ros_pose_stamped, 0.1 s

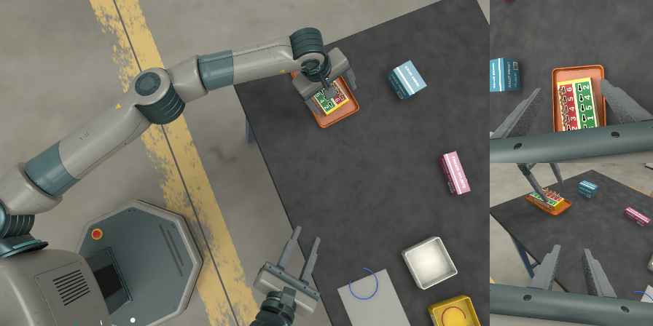R 663 -90 184, 67 47 -58, 57 -82 -1, 40. L 910 202 92, 34 -30 -89, -94 -15 -31, 103. Camera 569 43 1038, 5 10 -99, 91 -42 0
right_pose: {position: {x: 0.6633, y: -0.0897, z: 0.1843}, orientation: {x: -0.850, y: -0.263, z: -0.434, w: 0.139}}
right_gripper: {position: 0.0396}
left_pose: {position: {x: 0.9100, y: 0.2022, z: 0.0921}, orientation: {x: -0.721, y: 0.652, z: -0.234, w: 0.002}}
left_gripper: {position: 0.1034}

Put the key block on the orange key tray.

right_pose: {position: {x: 0.6632, y: -0.0891, z: 0.1844}, orientation: {x: -0.850, y: -0.263, z: -0.434, w: 0.139}}
left_pose: {position: {x: 0.8692, y: 0.2225, z: 0.1217}, orientation: {x: -0.721, y: 0.652, z: -0.234, w: -0.001}}
left_gripper: {position: 0.1060}
